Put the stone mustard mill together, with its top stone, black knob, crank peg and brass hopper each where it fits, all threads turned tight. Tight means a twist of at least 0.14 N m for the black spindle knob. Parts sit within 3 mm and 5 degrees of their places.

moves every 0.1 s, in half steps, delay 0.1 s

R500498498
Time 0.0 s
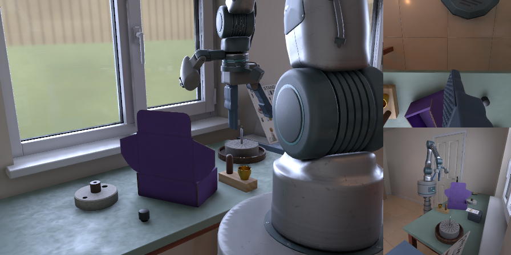C514 R529556469500600500407500463090e543428399

B502498500
B506492500
B513485500
B519477500
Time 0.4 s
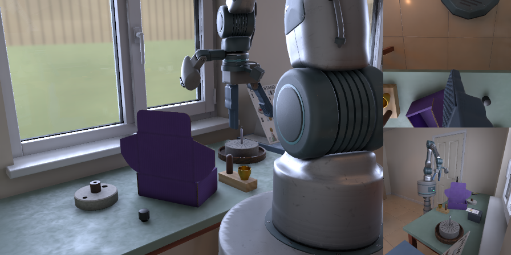C514 R530556471500600500407500464090e544428401

B525470500
B530463499
B535457499
B539453500
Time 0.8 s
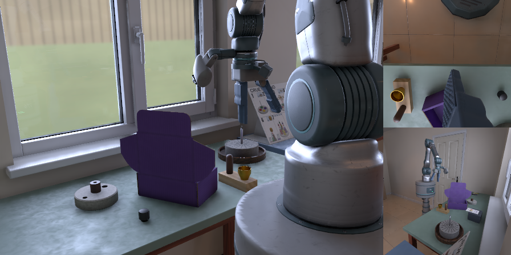C514 R539556486500600500407500464090e551428415

B542450500
B543448499
B544446499
B544446500
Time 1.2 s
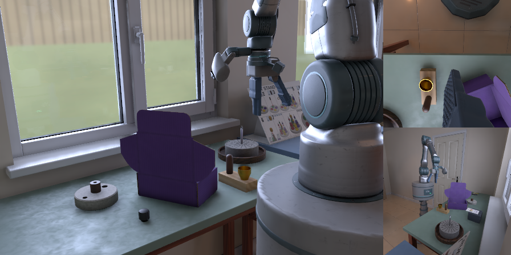C514 R553556511500600500407500464090e565428438

B543447500
B541450499
B539454499
B535458500
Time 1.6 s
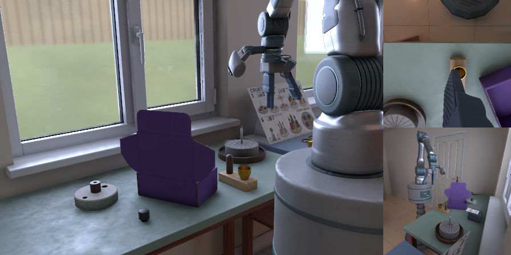C514 R567556536500600499407500464090e579428463

B530463500
B525470500
B519477500
B512485500
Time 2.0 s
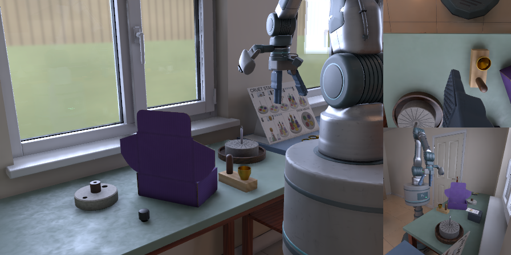C514 R577556553500600499407500464090e589428481

B506493500
hold
hold
hold
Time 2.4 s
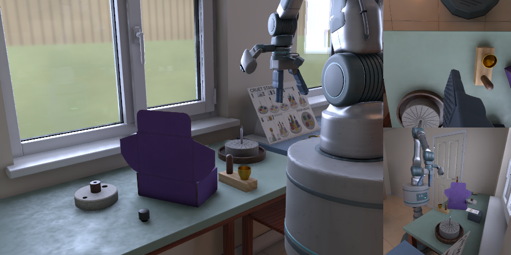C514 R578556555500600500407500464090e592428486

hold
R480494494502494500500
R457488486506488501494
R430480479508482503500
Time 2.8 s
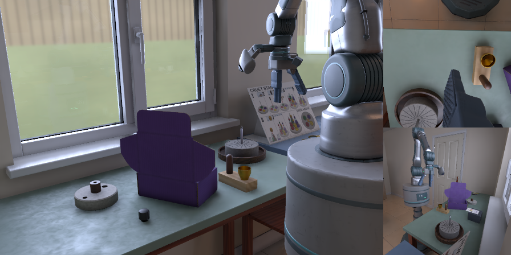C514 R575556555500600500408500461090e591428485

R414476474510478505489
R404476473512476505500
R398476470512476505495
R396476472511474507500
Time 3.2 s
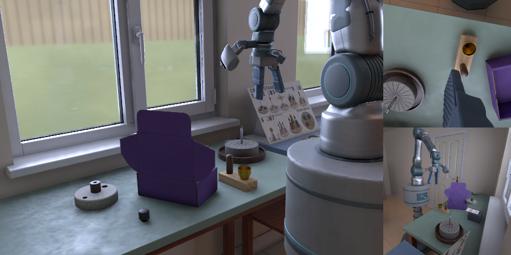C514 R557551550497600508415502447075e589426478

R396478472511474509496
R396478472509476509500
R396478470509476511495
R396480470509476511500
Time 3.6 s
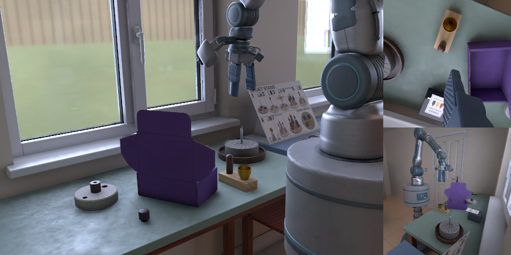C514 R535547545491599515426503433066e586426474

R396482470509478511495
R394482470509480511500
R394484470507480513500
R394484470507480513500
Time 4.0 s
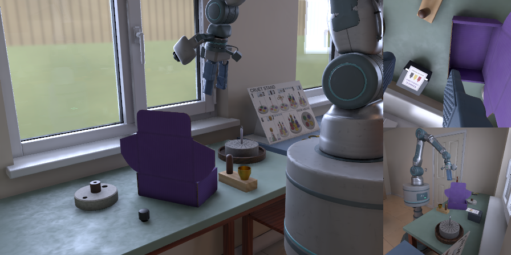C514 R512544539482596519437504422060e581426472

R396486472507482513500
R394486470507482513500
R394488470507484513497
R394488470505486514500
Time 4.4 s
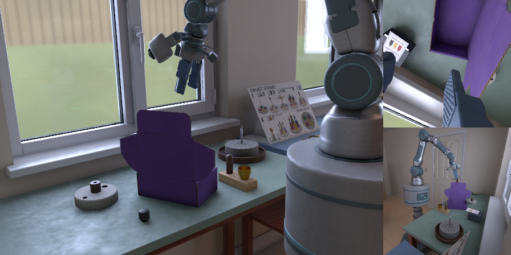C514 R490541533472594521448503415060e574428473

R396490470505486514497
R396490470505486514500
R396490470505486514500
R396492470505488514500
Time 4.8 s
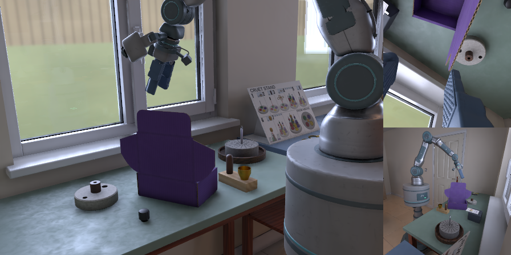C514 R467540526462590521456502410057e565431474

R396494470505490514500
R394496470505490514500
R396496470503490514500
R404496473503492514500
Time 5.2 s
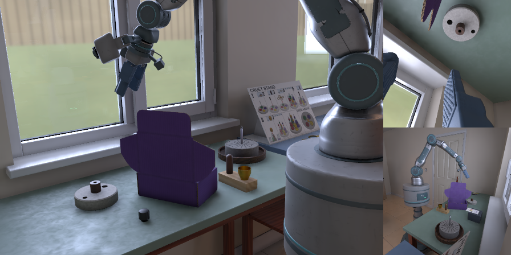C514 R444539520452585521463502407057e553436475

R416496476503492512500
R435498482501494510500
R457498488501496508500
R480496494
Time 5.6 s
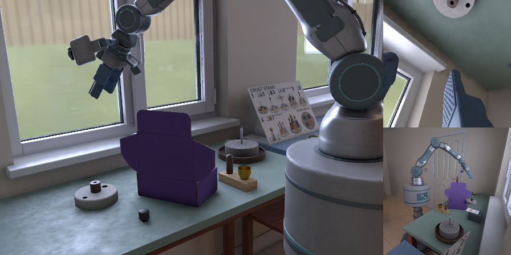C514 R428540516446582519467500406057e544441475

hold
hold
hold
hold
hold
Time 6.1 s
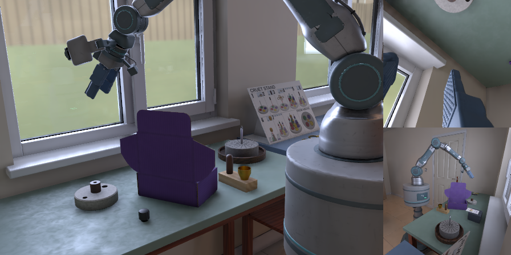C514 R426539515444581519467500405057e542442475

R506496499
hold
hold
R504496498
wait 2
R502498498
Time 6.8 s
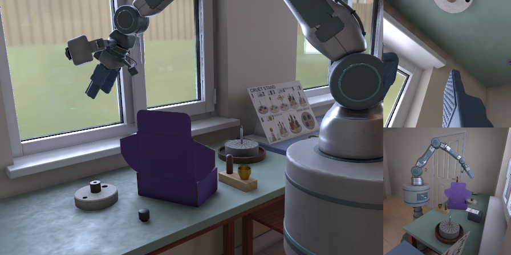C514 R427539515444581519467500405057e543442475

R502506498e496512502
R502516498e496522502
R504524498e496532502
R504532498e498538502
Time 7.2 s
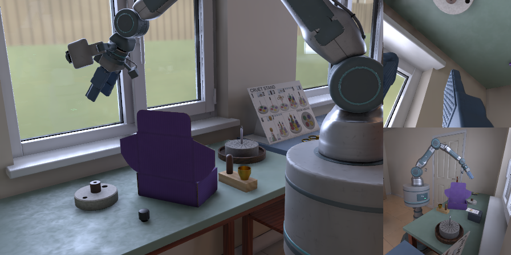C514 R426542515444581519467500405057e542444475

R504540498e496544502
R502548498e492548503
R502546498e492548503
R502544498e494546501
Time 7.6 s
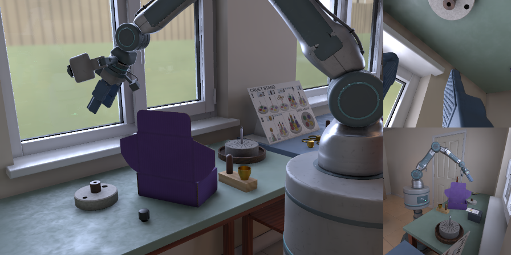C514 R427552515444581519467500405057e542452475

R504536498e498544502
R504534498e498544502
R502536500e496546502
R502540500e494546501
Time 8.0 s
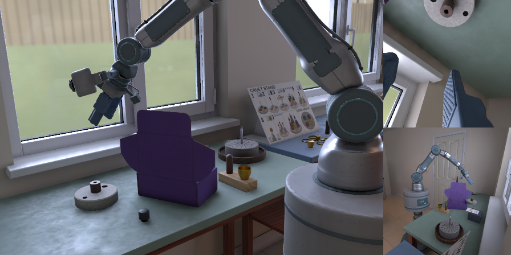C514 R427561515444581519467500405057e542461475

R502540498e496544502
R502536498e498544502
R502538498e496546502
R504540498e496546502
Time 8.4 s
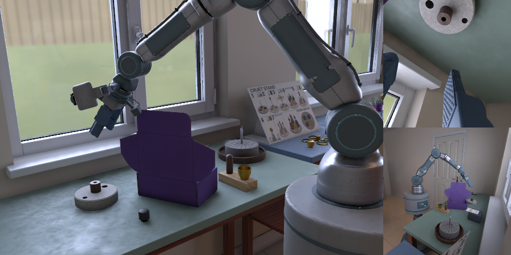C514 R426570515444581519467500405057e542470475

R504538498e496544502
R502536498e498544502
R502536500e496546502
R502540498e496546502
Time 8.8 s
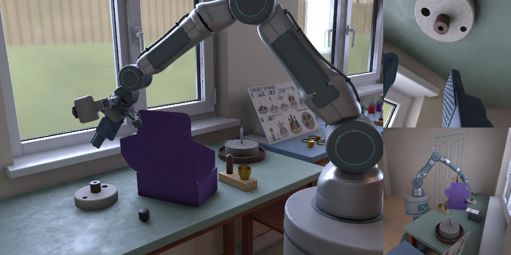C514 R427579515444581519467500405057e542479475

R502540498e496546502
R502538498e496546502
R504540500e496546502
R504540500e496544502
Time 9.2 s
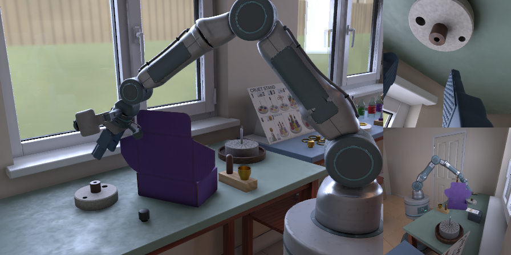C514 R426588515444581519467500405057e542489475

R502538498e496544502
R502536498e496544502
R502538498e496544502
R502536498e498542502
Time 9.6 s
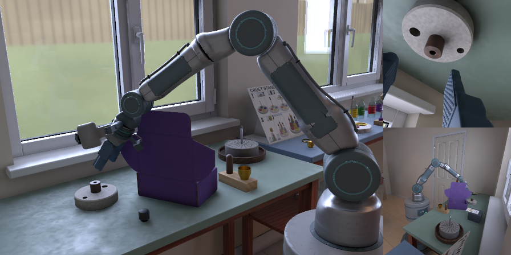C514 R427597515444581519467500405057e542497475

R502528498e500540500
R502518498e502534500
R504508500e500522500
hold
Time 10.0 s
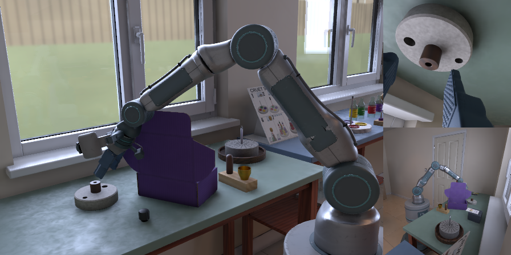C514 R427603515444581519467500405057e542505475

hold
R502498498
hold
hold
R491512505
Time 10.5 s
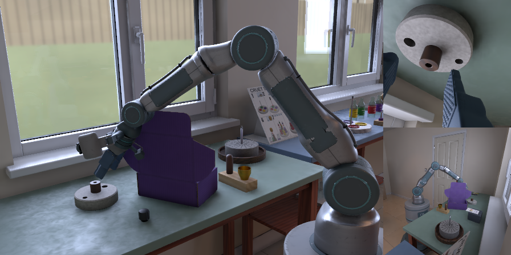C514 R427603515444581519467500405057e543506475

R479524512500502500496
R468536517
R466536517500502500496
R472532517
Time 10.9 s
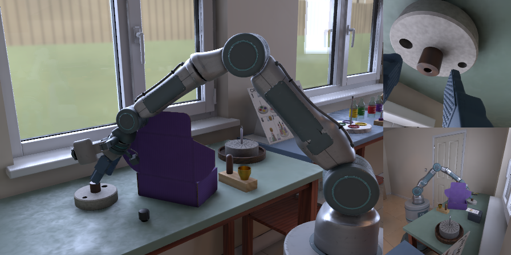C514 R421609518445581520467500406051e538510477

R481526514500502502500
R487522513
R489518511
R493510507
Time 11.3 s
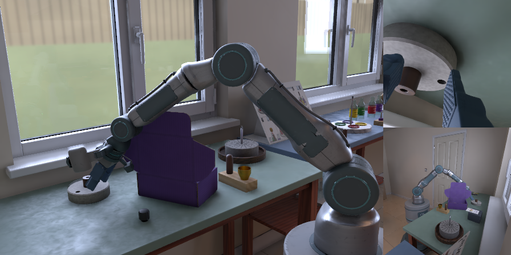C514 R417615521445581520466500406051e532516479

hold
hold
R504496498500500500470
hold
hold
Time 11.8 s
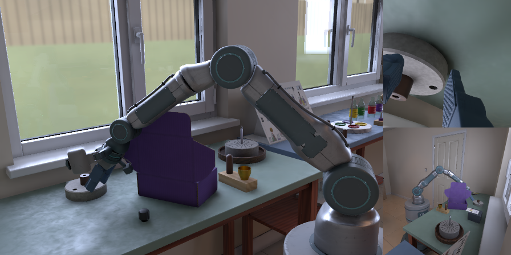C514 R416616522445581520466500406051e530517480

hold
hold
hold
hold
